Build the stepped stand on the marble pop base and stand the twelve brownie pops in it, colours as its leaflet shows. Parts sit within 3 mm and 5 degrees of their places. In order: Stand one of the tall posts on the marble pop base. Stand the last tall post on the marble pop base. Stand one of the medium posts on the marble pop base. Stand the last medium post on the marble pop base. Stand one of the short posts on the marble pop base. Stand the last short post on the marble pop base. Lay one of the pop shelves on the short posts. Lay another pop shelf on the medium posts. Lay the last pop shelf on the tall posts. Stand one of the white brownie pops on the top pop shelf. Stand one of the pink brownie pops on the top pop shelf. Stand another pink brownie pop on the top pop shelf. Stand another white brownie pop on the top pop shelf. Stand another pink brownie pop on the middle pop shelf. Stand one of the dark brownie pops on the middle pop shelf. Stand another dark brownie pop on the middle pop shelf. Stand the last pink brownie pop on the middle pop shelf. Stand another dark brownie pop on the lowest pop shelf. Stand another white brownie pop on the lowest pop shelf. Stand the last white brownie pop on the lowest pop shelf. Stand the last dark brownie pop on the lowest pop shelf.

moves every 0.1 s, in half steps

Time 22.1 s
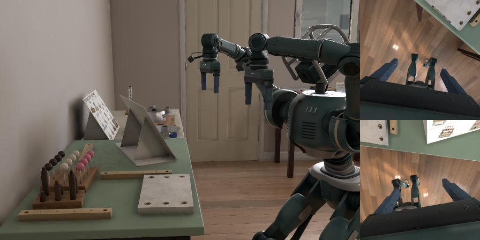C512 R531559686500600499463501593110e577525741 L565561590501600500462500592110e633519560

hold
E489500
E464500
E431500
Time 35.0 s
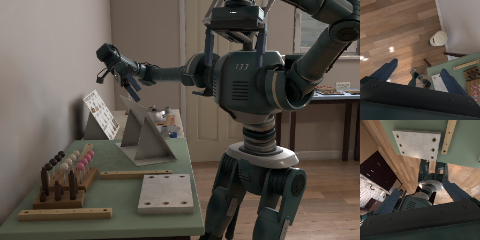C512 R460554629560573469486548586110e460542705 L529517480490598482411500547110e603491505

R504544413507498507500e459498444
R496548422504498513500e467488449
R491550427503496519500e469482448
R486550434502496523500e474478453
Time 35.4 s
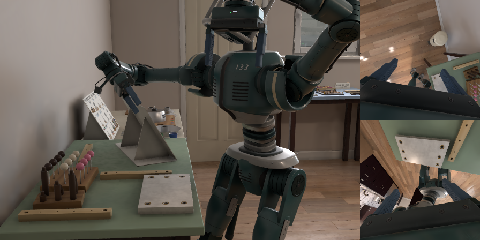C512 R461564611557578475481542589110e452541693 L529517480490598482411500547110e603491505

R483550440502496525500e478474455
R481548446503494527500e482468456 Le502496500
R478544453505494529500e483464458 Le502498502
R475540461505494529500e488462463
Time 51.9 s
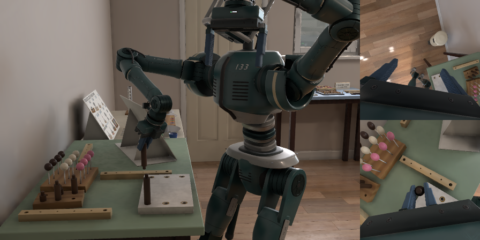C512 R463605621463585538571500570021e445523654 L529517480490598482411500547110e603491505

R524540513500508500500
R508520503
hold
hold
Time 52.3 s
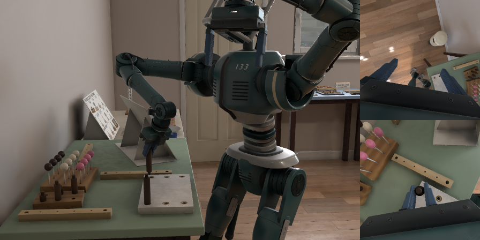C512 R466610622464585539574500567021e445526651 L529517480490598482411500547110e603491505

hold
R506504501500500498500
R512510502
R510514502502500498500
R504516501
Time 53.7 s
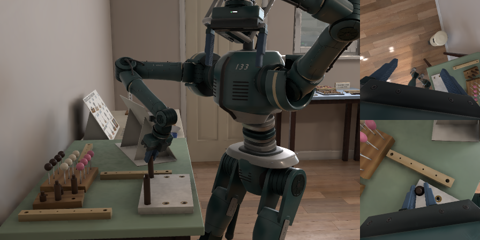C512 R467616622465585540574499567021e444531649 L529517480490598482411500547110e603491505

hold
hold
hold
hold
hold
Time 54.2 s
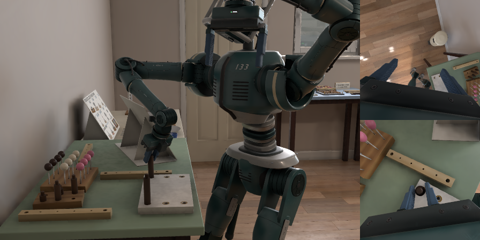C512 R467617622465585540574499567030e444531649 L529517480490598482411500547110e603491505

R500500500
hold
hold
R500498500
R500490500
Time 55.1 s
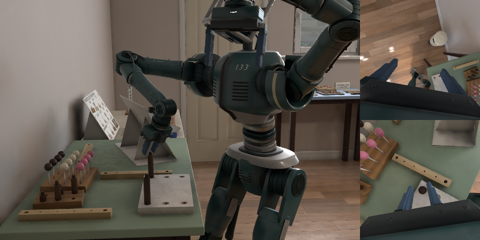C512 R467605621465585539573499568034e445525651 L529517480490598482411500547110e603491505

R482404478500492500500
R469414460498486498500
R454428441498482498500
R440460426498476498500
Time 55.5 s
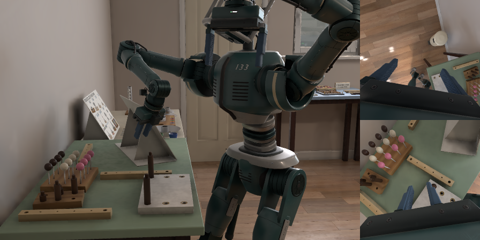C512 R459589612462586534565499576034e447515655 L529517480490598482411500547110e603491505

R434492417498472498500
R430516416498472498500e501506462
R426528417496472497500
R421534422496470497500
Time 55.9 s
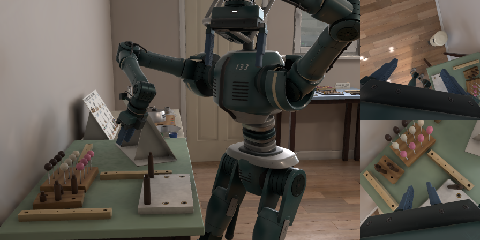C512 R446591596459587526551499586034e447515648 L529517480490598482411500547110e603491505

R418534428496470497500
R412536435496470497500
R409536443496470497500
R401536451496468497500
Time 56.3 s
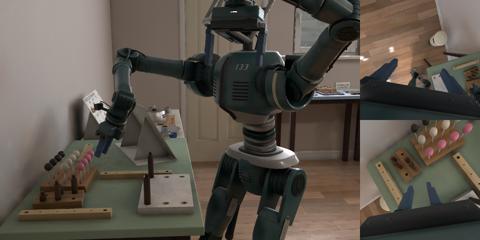C512 R429598582457589515532499595034e446522643 L529517480490598482411500547110e603491505

R398534459499470496500
R399534465499470496500
R400536469498470498500
R401538474498472498500
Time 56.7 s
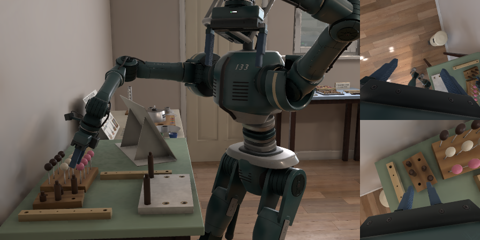C512 R405605573458590505509499600034e446529640 L529517480490598482411500547110e603491505

R407538475498474498500
R428538481498480498500
R452534487498486498500
R477522494
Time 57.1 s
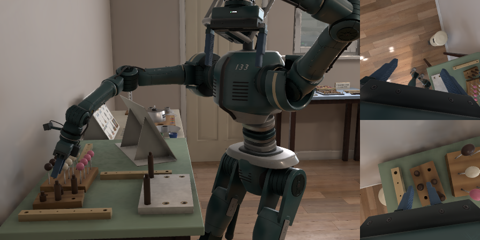C512 R392612569460592499496500600034e447538634 L529517480490598482411500547110e603491505

R492510499
hold
hold
hold
R500516498
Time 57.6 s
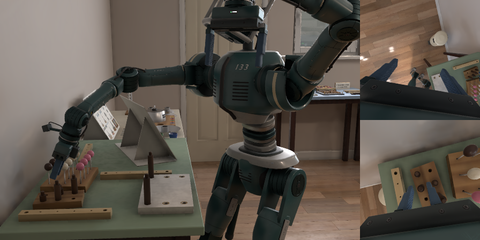C512 R392612569459591498496500600034e447539633 L529517480490598482411500547110e603491505

R500532498
R500544498
R500546500
R502544500
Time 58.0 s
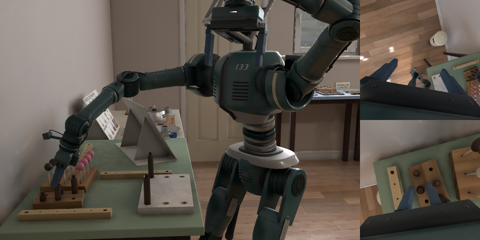C512 R392620568460591498496500600034e448544631 L529517480490598482411500547110e603491505

R500538502
R500522500
hold
hold
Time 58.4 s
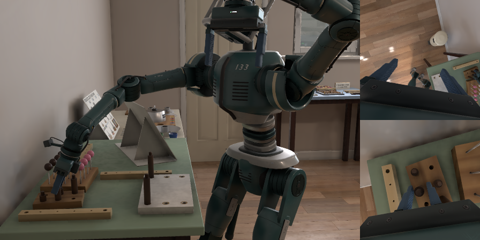C512 R392625569460591498496500600034e449547630 L529517480490598482411500547110e603491505

R500498500500500500480
R500500500
hold
R500502500
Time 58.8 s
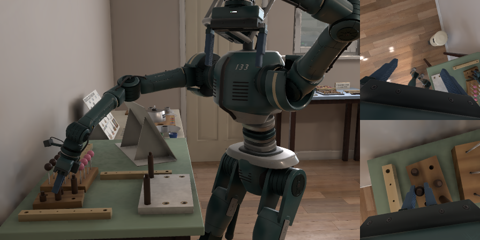C512 R392625569460591498496500600021e449547630 L529517480490598482411500547110e603491505

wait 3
R500500500
R500496500
R500490500
R498482500
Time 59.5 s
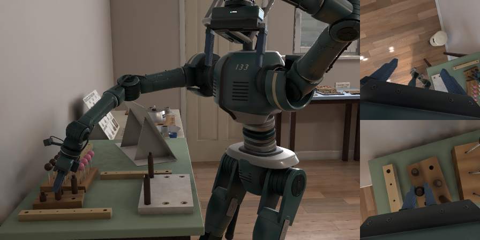C512 R392624568460591498496500600021e449546630 L529517480490598482411500547110e603491505

R500474500
R504468501
R528458503
R555452510
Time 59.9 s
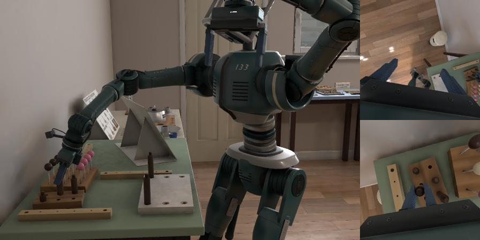C512 R394618569460591498496500600021e448541633 L529517480490598482411500547110e603491505

R583450515e487438550
R600454518500500500500e491436547
R608458520
R611462518
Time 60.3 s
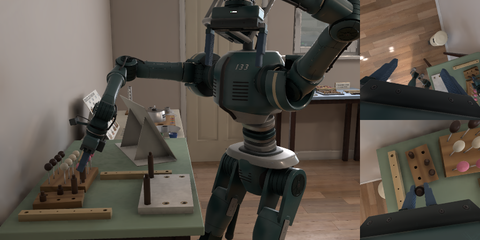C512 R416607574459591498496500600021e445529643 L529517480490598482411500547110e603491505

R612464512
R613462506
R614462497
R616462489
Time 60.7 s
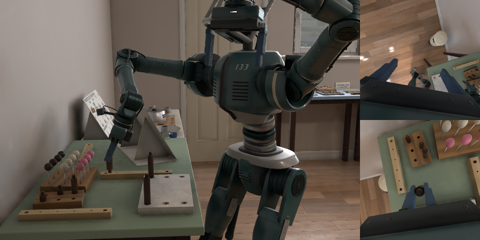C512 R440600575459591498496500600021e446522645 L529517480490598482411500547110e603491505

R616462479
R611464472500500498500
R610464463e526472436
R609470459
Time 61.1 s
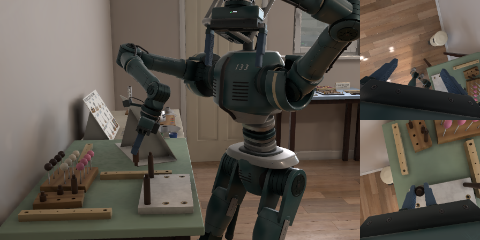C512 R462592569459591499496500600021e450517634 L529517480490598482411500547110e603491505

R606490456
R599514457
R580548464
R560574472
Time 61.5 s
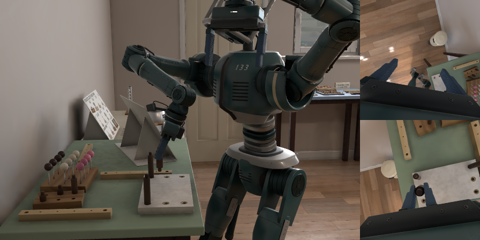C512 R480595562459591499496499600021e458518617 L529517480490598482411500547110e603491505

R540594483
R522596492
R511586496
R504566499
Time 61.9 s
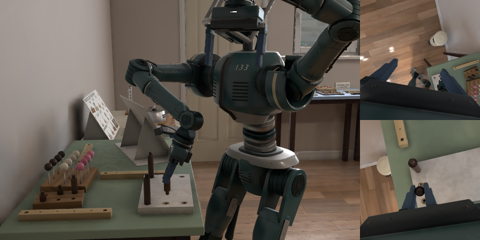C512 R485616559459591499496499600021e461530609 L529517480490598482411500547110e603491505

R502536500
hold
hold
hold
R492504497
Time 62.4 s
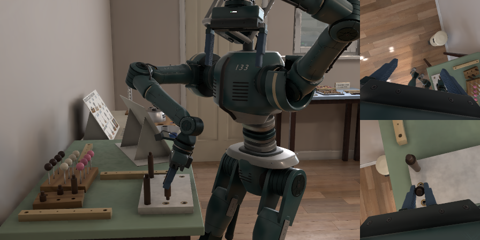C512 R486619560459591498496500600021e462533608 L529517480490598482411500547110e603491505

R487508494502500500500
R491514496
R498516500
R500518500
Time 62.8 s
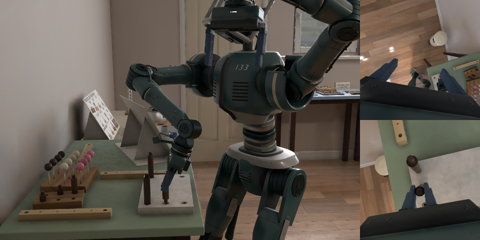C512 R484622559459591499496499600021e462535607 L529517480490598482411500547110e603491505

R498518498
R498518498
R498516498
R498510500
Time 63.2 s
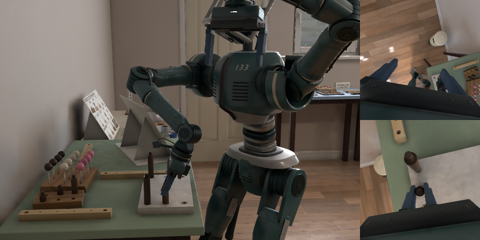C512 R484625558459591499496499600021e462537607 L529517480490598482411500547110e603491505

hold
hold
R498502500500500502513
hold
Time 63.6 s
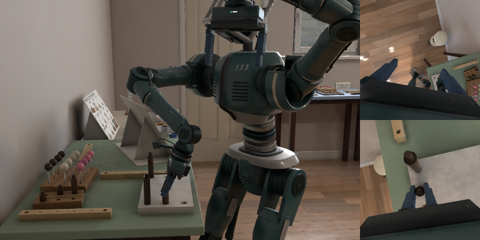C512 R484625558459591499496499600022e462537607 L529517480490598482411500547110e603491505

hold
hold
hold
hold
R500496500
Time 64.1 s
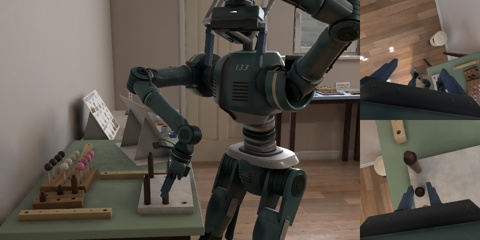C512 R483626558458591499496499600034e462537607 L529517480490598482411500547110e603491505

R500488500
R498468500
R496440501
R487418504500504498500
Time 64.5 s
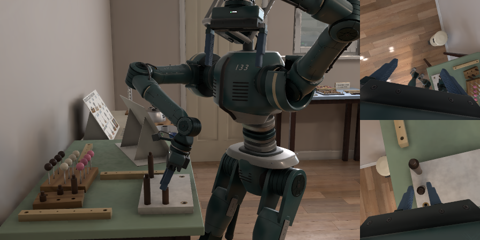C512 R483617559459591499496499600034e461533608 L529517480490598482411500547110e603491505

R474406509500510498500
R453412514500514498500
R433426522501520496500
R413448529501526496500
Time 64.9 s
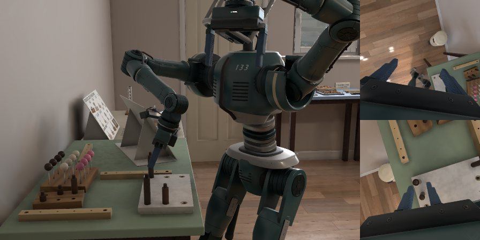C512 R472600562461592504508499600034e456523617 L529517480490598482411500547110e603491505

R401470531499530496500e470482562
R396494534499532496500e473496556
R392508535499532496500
R396520534499532496500
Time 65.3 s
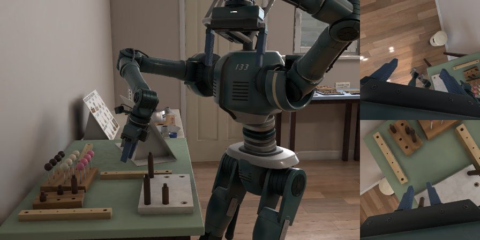C512 R451599569466593511530499595034e450522630 L529517480490598482411500547110e603491505

R396522534499532496500
R396524536499532496500
R396524536497532495500
R400526535496530497500
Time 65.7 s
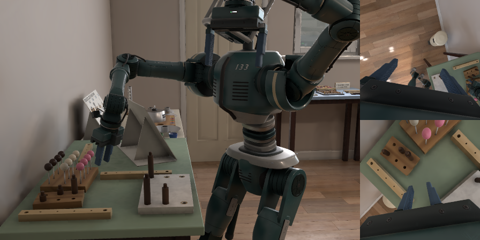C512 R429604576473595517552500586034e447527637 L529517480490598482411500547110e603491505

R400526533496530497500
R403526531498530498500
R405526529496530497500
R420528526496524497500
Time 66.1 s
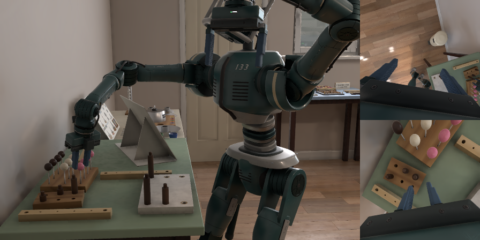C512 R411608581479596520567500574034e446533638 L529517480490598482411500547110e603491505

R441530520498518498500
R463522512500510500500
R485510503500504502500
hold
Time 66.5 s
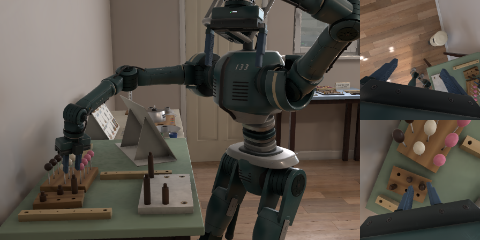C512 R402613584481596520573500568034e447538636 L529517480490598482411500547110e603491505

R500500500
hold
R502508500
R506522501
R506538501
